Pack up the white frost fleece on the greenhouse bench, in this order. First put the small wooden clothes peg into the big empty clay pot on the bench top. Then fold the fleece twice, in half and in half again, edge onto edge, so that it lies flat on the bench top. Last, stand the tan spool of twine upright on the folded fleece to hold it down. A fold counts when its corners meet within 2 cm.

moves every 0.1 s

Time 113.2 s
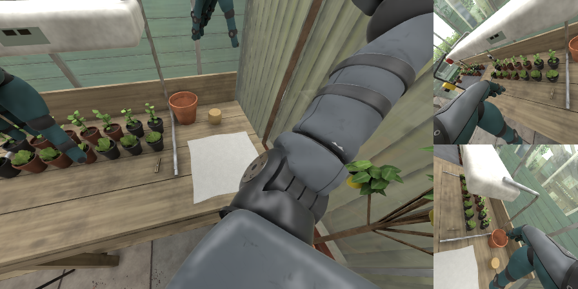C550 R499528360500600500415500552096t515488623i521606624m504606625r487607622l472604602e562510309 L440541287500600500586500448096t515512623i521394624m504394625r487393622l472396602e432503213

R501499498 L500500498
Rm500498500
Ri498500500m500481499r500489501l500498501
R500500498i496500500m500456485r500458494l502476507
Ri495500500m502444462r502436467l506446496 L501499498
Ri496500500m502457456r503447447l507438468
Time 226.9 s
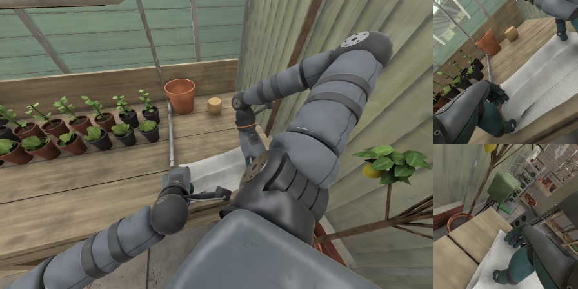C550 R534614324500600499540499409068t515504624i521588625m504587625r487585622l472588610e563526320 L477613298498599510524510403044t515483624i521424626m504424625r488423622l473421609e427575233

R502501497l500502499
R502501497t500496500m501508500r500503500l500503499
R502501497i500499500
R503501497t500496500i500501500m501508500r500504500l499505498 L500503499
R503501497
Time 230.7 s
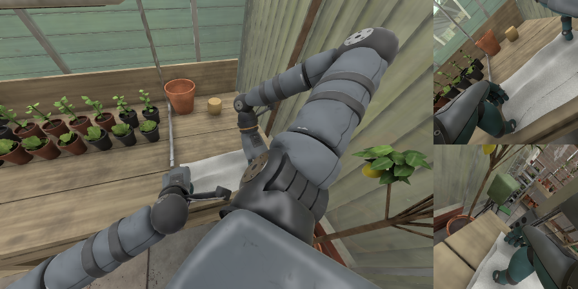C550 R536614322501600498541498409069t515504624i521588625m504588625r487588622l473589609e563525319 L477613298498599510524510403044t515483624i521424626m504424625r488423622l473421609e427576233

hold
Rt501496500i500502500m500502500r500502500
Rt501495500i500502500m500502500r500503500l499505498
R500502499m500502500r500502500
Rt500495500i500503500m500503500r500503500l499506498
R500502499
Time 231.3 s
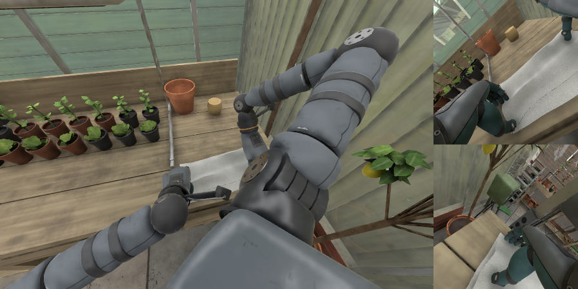C550 R536614322501600499541498409077t516499625i521592625m504592625r487592622l473591608e563524319 L477613298498599510524510403044t515483625i521424626m504424625r488423622l473421609e427576233

R500501499t500494499i500504500m500504500r500504500l499506498
R500502499
R500502499l500502499
hold
Rt500499500
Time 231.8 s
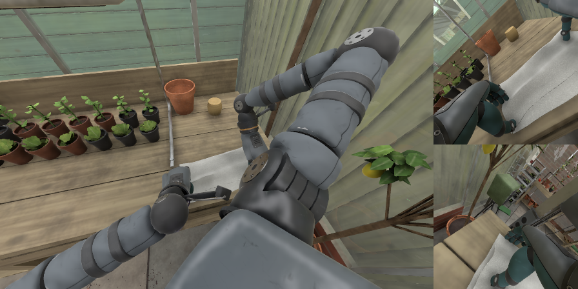C550 R536614321501600498541498409084t515496624i521595625m504595625r487595622l473594607e563524319 L477613298498599510524510403044t515483625i521424626m504424625r488423622l473421609e427576233

Lt501499500
Rt500500501
R500501499t500499500i500502500m500501500r500501500l500503499
R500498499t500497500i500504500m500504500r500503500l500505498
R500494499t499499500i500501500m500501500r500501500l500503499
R500492499
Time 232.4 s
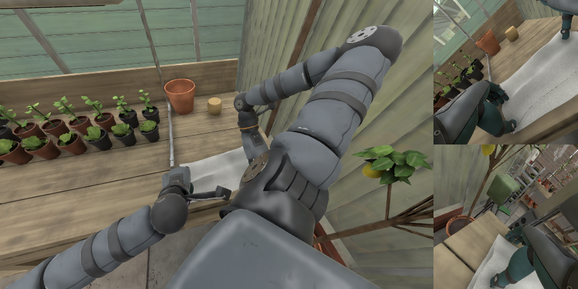C550 R536612321501600498540498409088t515494624i521597625m504597625r487597622l473597606e564524318 L477613298498600510524510403044t515483625i521424626m504424625r488423622l473421609e427575233

R499491498t500503500m500499500
R493491497500501500500t500503500 Lt500499499
R485491495500502500500t500501500i500499500m500499500r500499500
R476493492500502500500t500505500i500493500m500493500r500493500l500496502
R468496490500503500500t500510500i500488500m500488500r500488500l500491503
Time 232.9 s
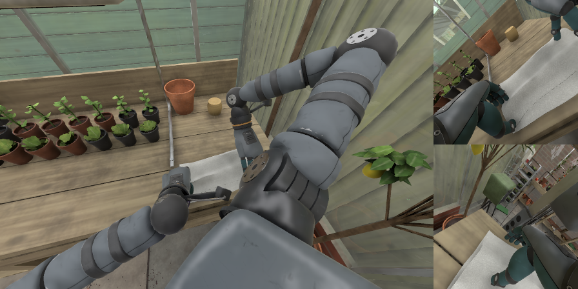C550 R527608319501600498538498408079t515499624i521592625m504593625r487593622l473595607e563525319 L477613298498599510524510403044t515483624i521424626m504424625r488423622l473421609e427576233

R463498489500504501500t500512500i500488500m500488500r500488500l500490503
R462500489500504501500t500511500i500495500m500495500r500495500l500492501 Lt501500501
R466502490500503501500t500504500i500496500m500495500r500496500l500495500
R472503491500502500500t500504500m500497500
R481504494501502500500t500501500i500498500m500499500 L500502498
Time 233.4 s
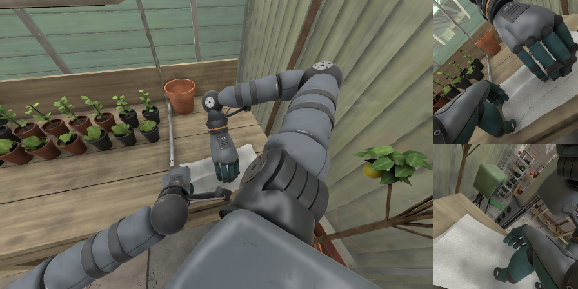C550 R509609314501600498533498406056t515511624i521582625m504582625r487583622l473584609e558540328 L477613298498599510524510403044t515483624i521424626m504424625r488423622l473421609e428576233

R491504496t500499500m500499500
R497503498t500502500i500498500m500499500
R499501498t500509500i500495500m500497500 Lt500500501
Rt500501500i501500500m500499500
Rt500499500i500501500
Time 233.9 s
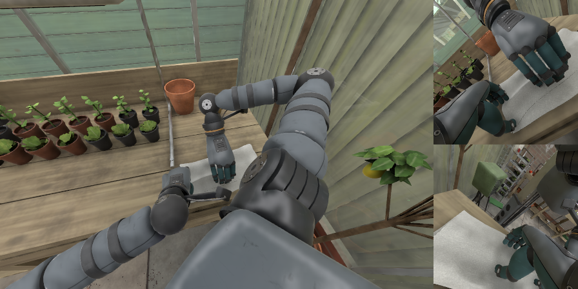C550 R508610313501600498532498405050t515515625i521579625m504580625r487582622l473584609e557544329 L478613298498599510524510403043t515482625i521424626m504424625r488423622l473421609e427575233

Rt500497500m500501500
R500503499i500501500
R500509500 Lt500501500
R501511500
R501510499 Lt500501499
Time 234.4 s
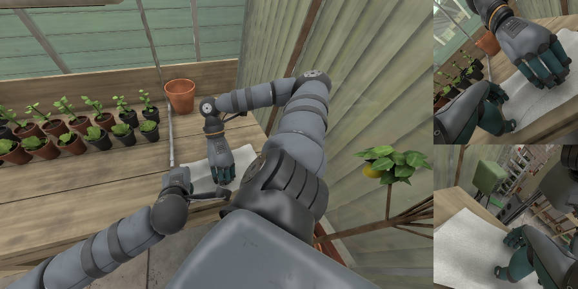C550 R508613314501600498532498405053t515513625i521581625m504581625r487582622l473584609e556545330 L477613298498599510524510403043t515482625i521424626m504424625r488423622l473421609e427575233

R500508498
R500507498
R500506499m500501500
R500504499t500499500i500502500m500502500l500501500
R500503498t500498500i500503500m500504500r500501500l500502500
R501502497t500499500m500503501l500501500 Lt500502501
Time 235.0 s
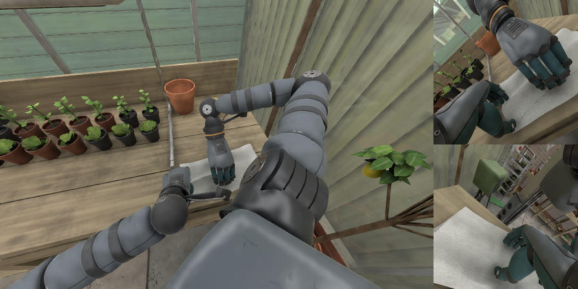C550 R508614314501600499532499405054t515512624i521581625m504581625r487583622l473585609e556546330 L477613298498599510524510403043t515482624i521424626m504424625r488423622l473421609e427576233

R501502496t499496500i499506500m500506501r500503500l500503500
R501502496t499497500i499504500m500504501r500501500l500501500
R501502495t499494500i500508500m500508501r500504500l500503500
R502502495t499496500i500504500m500505501r500501500l500500501
R502501495t499492500i500508500m500510500r500505500l500503500
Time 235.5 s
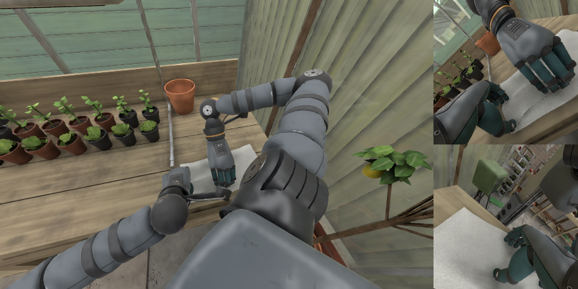C550 R508614313500600499532499405063t515508624i521588625m504584625r487586622l472589609e556545329 L477613298498599510524510403044t515483624i521424626m504424625r488423622l473421609e427576233

R502502495500500500500t499495500i500503500m500509500r500501500l500501500
R502502495t499492500i500503500m500513500r500505500l500504499
R501501496t499493500
R501501497m500509501
Rt500495499m500506500
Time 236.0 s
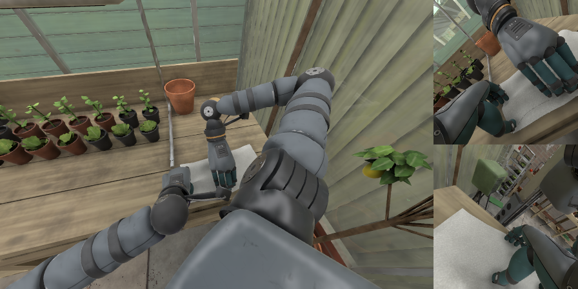C550 R508614311500600499532499405078t514499625i521592625m504593625r487591622l472591609e557544329 L477613298498599510524510403044t515483624i521424626m504424625r488423622l473421609e427576233

Rt501507500i500496500m500499500r500496500l500498501
Rt501517500i500492500m500495500
Rt501524500i500489500m500493500
Rt501520500i500491500m500493500r500497500l500497500
Rt501512499i500494500m500494500r500495500
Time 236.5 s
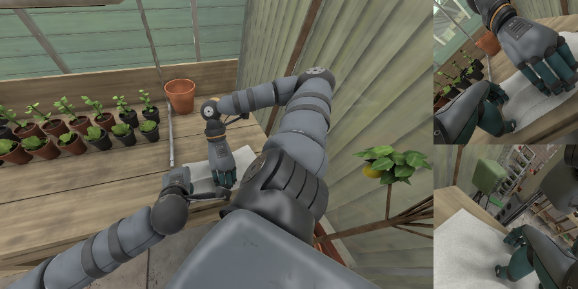C550 R508613311500600499532499405053t515516625i520582625m504587625r487586622l473587610e557544329 L478613298498599510524510403043t515482624i521424626m504424625r488423622l473421609e428576233

R501498498t501503499i500499500m500498500r500497500l500500499
R501494498t500492500i500505500m500503500r500503500l500504499
R500489498t500483500i501510500m500507500r500508500l500506499
R500486498t499484500i501510500r500508500l500504499
R500490499t500490500
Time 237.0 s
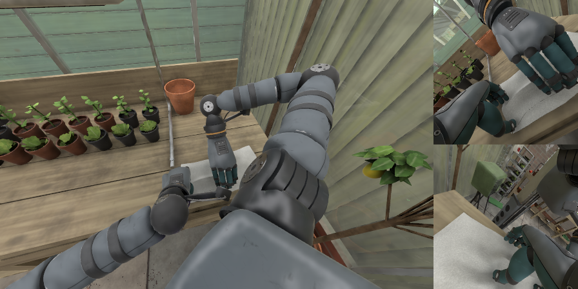C550 R509609311500600499532499405072t515504624i521591626m504591625r487591622l472592608e557542328 L477613298498599510524510403043t515483624i521424626m504424625r488423622l473421609e427575233

Rl500502499
hold
hold
R498500498t500502500i500499500m500498500r500499500l500494502
R495500497t500508500i500493500m500495500r500495500l500491502
R490501497500501500500t500505500i500490500
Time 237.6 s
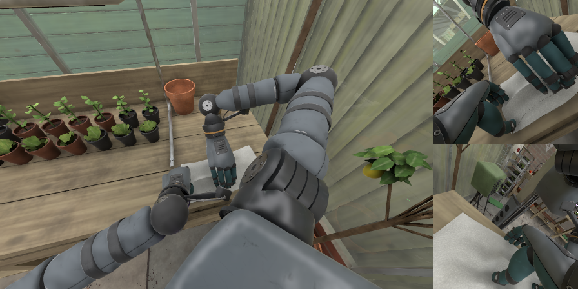C550 R507609311500600499532499405072t515503624i521590625m504590625r487591622l472589609e557543329 L477613298498599510524510403043t515483624i521424626m504424625r488423622l473421609e427576233

R486501497500502500500t500505500i500495500m500495500r500495500
R484502496t500504500i500496500m500495500r500495500 Lt500502500
R485504496500501500500t500504500r500495500
R488505497t500502500m500499500
R492506498500501500500t500509500i500494500m500498500
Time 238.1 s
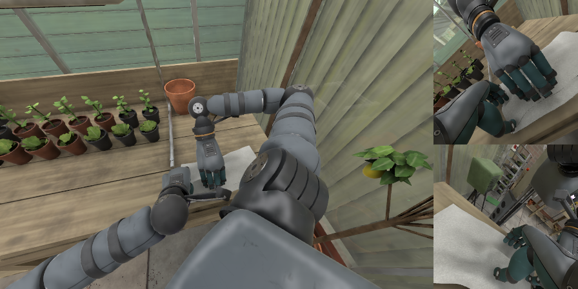C550 R500610309501600498530498404058t515510624i521583625m504583625r487583622l472585609e552556332 L478613298498599510524510403044t515483624i521424626m504424625r488423622l473421609e428575233

R497505498t500502500i500499500m500499500 Lt499502500
R500504498t500508500i500496500m500497500
R501505498t500497500i500503500m500499500
R501506499
R500504499m500501500
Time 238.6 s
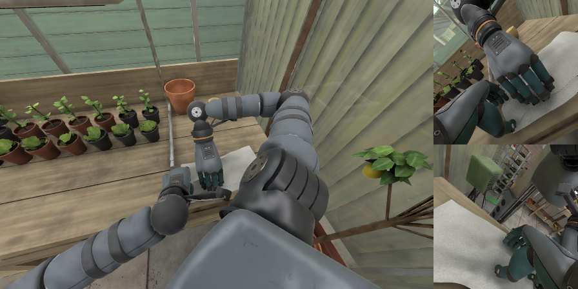C550 R499613309501600498529498404051t515515624i521581626m504582625r487583622l472585609e551558332 L478613298498599510524510403044t515483624i521424626m504424625r488423622l473421609e428576233

R500503499t500496500
Rt500496500
Rt499494500i500502500m500502500r500501500l500501500
R500503499t499493500
R500503498t499492500i499503500m500503501r500502500l500502500
R501503497t499490500i499504500m500504501r500503500l500502500
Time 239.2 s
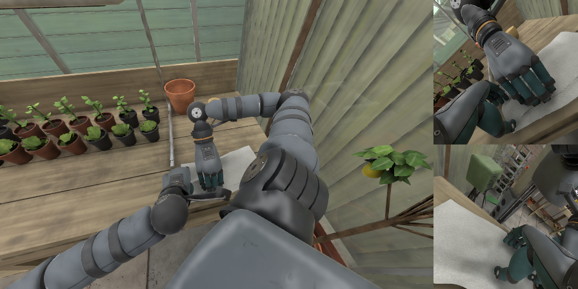C550 R499614309500600499529498404057t515512624i521584625m504583625r487584622l472586609e551558332 L477613298498599510524510403043t515483624i521424626m504424625r488423622l473421609e427576233

R501503497r500502500
R501503497t499489500i500505500m500506501r500503500l501500500 Lt500502501
R501503497l500502500
R501503497t499489499i501506499m500509500r500504500l501501500
R501503496t500490499i500502500m500510500
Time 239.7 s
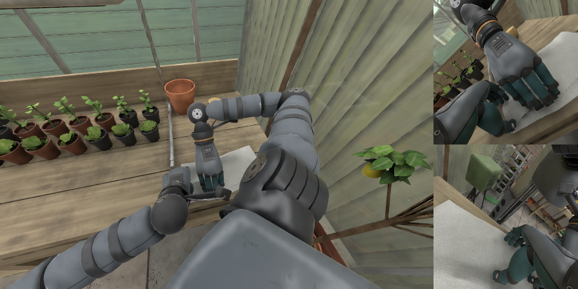C550 R499614308500600498529498404069t515504624i521590625m504586625r487588622l473589609e551557332 L477613298498599510524510403043t515482625i521424626m504424625r488423622l473421609e427576233

R501503496t500489499i500502500m500511500r500504500l500503499
R501502497t500490499i500501500m500512500r500503500l500505498
R501502497500500500500t500490499i500502500m500511500r501503500
R502502497t500492499i500503500m500511500r501503500l500504498
R502502496l500502499
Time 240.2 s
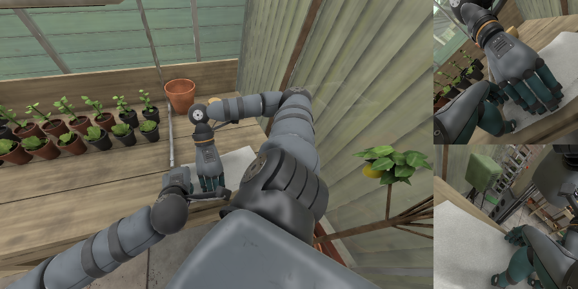C550 R499614307500600498529498404081t515497624i521593625m504592625r488593622l473594607e552556332 L478613298498599510524510403044t515483625i521424626m504424625r488423622l473421609e428575233

R501501497t500493499i500503500m500513500r500503500l500503499
R501497498m500508500
R500492499t500500501i500499500m500503500r499500500l500500501
R500487499t500512502i500495500m500495500r500496500l500496502
R501485499t500507501i500501500m500497500r500501500l499500500 Lt499502500
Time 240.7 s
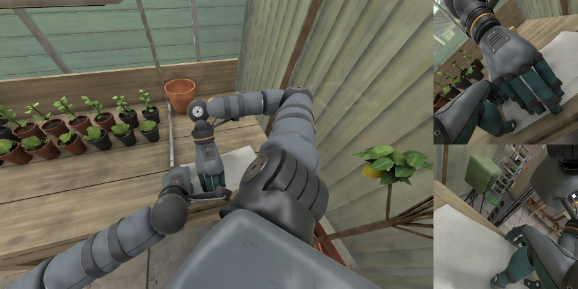C550 R500610306500600498529498404084t515497625i521592625m504601625r487593622l473594608e552555332 L478613298498599510524510403044t515483625i521424626m504424625r488423622l473421609e428575233

R501490498i500502500m500495500l500502499
Rt501500500i500502500m500499500
R500500499t500507501i500496500m500497500
Rt501500500i500501500m500497500 Lt500502500
Rt500501499i500498500r500498500l499497501 L500502498t500505499i500497500m500497500r500498500l500497500
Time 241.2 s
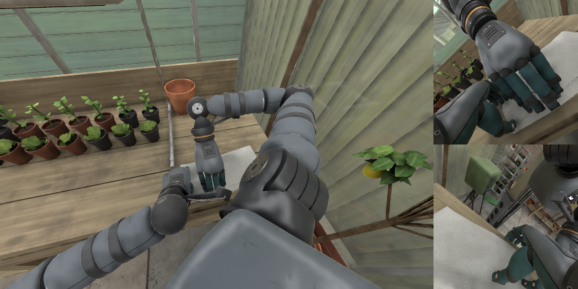C550 R500608306500600498529498404079t515501625i521593625m504597625r488596622l473594607e552554332 L478613298498599510524510403044t515483624i521424626m504424625r488423622l473421609e428575233

R502497502500502500500t500504499i500495500m500493500r500492500l499495502 L500499498t500511499i500491500m500491500r500492500l500492500
R504494506501506500500t500503500i500495500m500489500r500490500l500494502 L500494498500501501500t500519499i500486500m500486500r500487500l500488499
R509491511501512500500t500505500i500495500m500495500r500496500l500498500 L504486500500506502500t500519499l500490499
R513488517501518500500t500504500i500496500m500495500r500497500 L508481503500512502500t500507500
R516487522501525500500i500498500m500501500 L513480507498520504500t500498501
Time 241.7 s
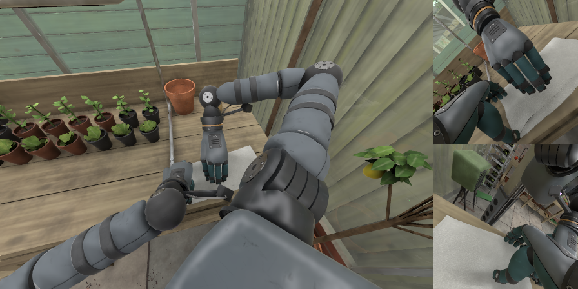C550 R504604313500600499506499400065t515507624i521586625m504588625r488588622l473585610e558540328 L480607299496600509510509401076t515501624i521410626m504410625r487410622l473408608e427572234

R517489526501531501500t500510500i500495500m500497500 L518482511497529506500l500499500e500475511
R517491527501534501500t500502500i500499500m500499500 L522484513497535506500r500499500e500465512
R515492525500535500500t500508500i500495500m500496500 L524486512497538506500t500498500e504467513
R507496519500536499500t500496500i500502500m500499500 L527491507499539507500e508481512
R499500512500537499500e513497485 L531497503501539506500
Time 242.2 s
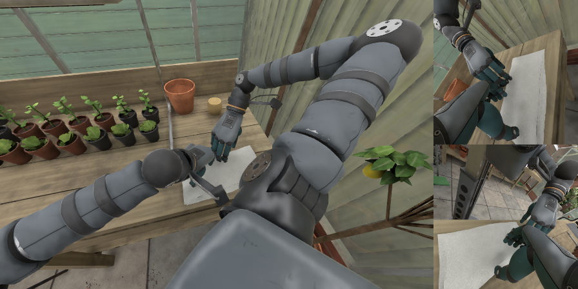C550 R512600326501600499444500417056t515512624i521583625m506583625r491586622l473584610e566521314 L490600306488599509447501415070t515497624i519412626m500411625r487409622l473408608e429557240

R487504505501538500500i500503500e516506487 L539504497503540505500
R475507504502540501500m498505500r494500500e512508492 L553508488505544503500i502495499
R500500498500501499500m498507500r491502500 L499500499500501501500t500499500i503493499m508499500r502500500l499500500
Rm497508500r491502500 Li503492499m509499500
Rm497507500r493502500 Li502494499m507499500
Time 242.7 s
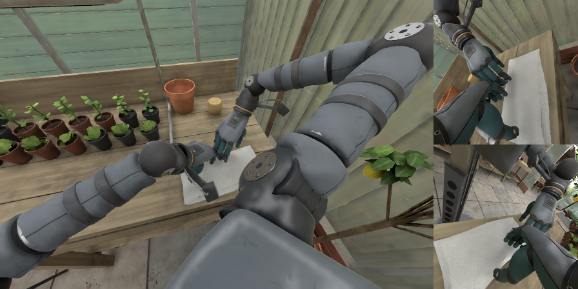C550 R513601326498600500436499423062t515508624i521585625m505585625r489585622l473584610e570522310 L489601308488599508441500419070t515496624i521410625m503412625r487410622l472410609e429557241

Rr495501500 Lm506499500l500499499
Lm505498500
Rm498503499r496502499 L506499496501504502500t500501500i501497499m504496500r500499500l500497499
R497500500500502498500 L505499493501507501500m503494499
R497501503500505498500r498505499 L504499490502511501500m502492499
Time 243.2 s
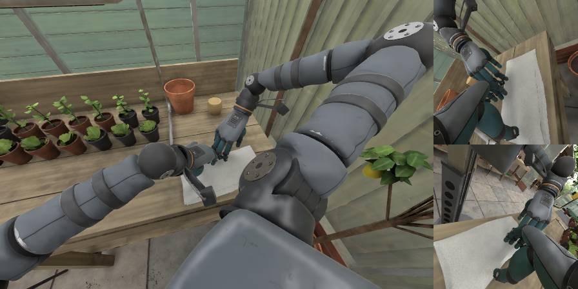C550 R513601327499600499434499425064t515508624i521585625m504588625r484586621l473585610e570522310 L489601307488599510436500423072t515496624i522407624m506412625r487409622l472408608e429557240

R498502506500510498500m499500500r498503500l499503499e501506502 L502500486502516502500i500499500m502494499
R496502509500515498500r503500501e504507500 L506501481502523503500i499502501m502495500
R495503509500521498500m500499500e505506498 L507502482503526504500i499503501m499498500
R493503508501524498500m502498500r504498500e506504496 L511503484504526503500m497502500
R490503505501522499500m502498500e506504496 L517504489504522503500m497503500
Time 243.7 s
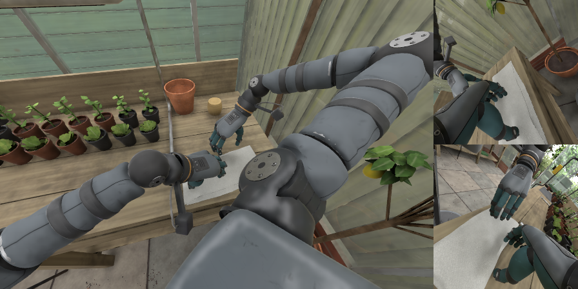C550 R511603332502600499412501453063t515508624i521585625m503587625r487586622l473584611e572524309 L494602299490597521410500457073t515497624i521409625m506408625r487409622l472408608e426559237

R488503500500518500500e504505498 L521505494503517503500
R486504495500512500500m500499500e501503501 L526506499501510501500
R486504491501506500500 L528507503500505500500
R487505488 L526507506
R488505488500501500500 L522505507
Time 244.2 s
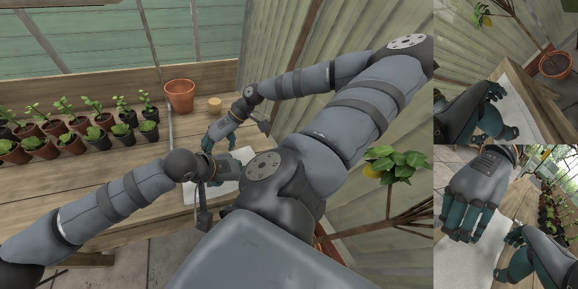C550 R503605329502600499405501468062t515508624i521585625m504586625r487586621l473584611e572524309 L508606301491597524405499470072t515497624i521409625m504409625r487409622l472408608e434560245

R492504490 L516504505501500500500
R496502493 L509503503
R498500496 L504501500
hold
hold
hold
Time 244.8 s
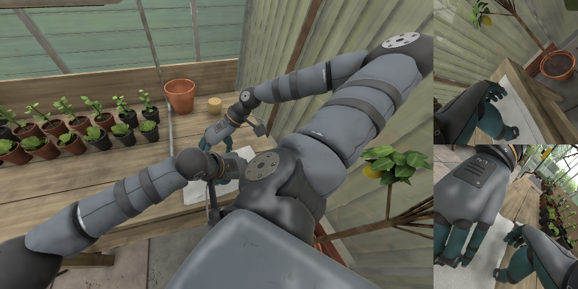C550 R501606327502600499405501468062t515508624i521585625m504586625r487586621l473584611e571524310 L511607303491597524405499470072t515497624i521409625m504409625r487409622l472408608e438561247

R502502499500500501500
R506510499501500502500
R508516499501499503500
R505517499
R502515499
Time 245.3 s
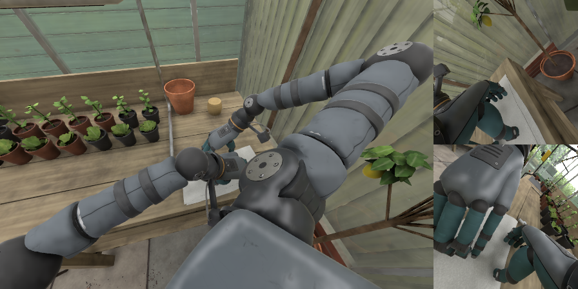C550 R503612327498600500406498467062t515508624i521585625m504586625r487586621l473584611e572528311 L511607303491597524405499470072t515497624i521409625m504409625r487409622l472408608e438561247

R500511499
R501507499t499501500
R501505499
R501503499t499502500r500497500
Rt500510500i500495500m500498500r500494500l499498499
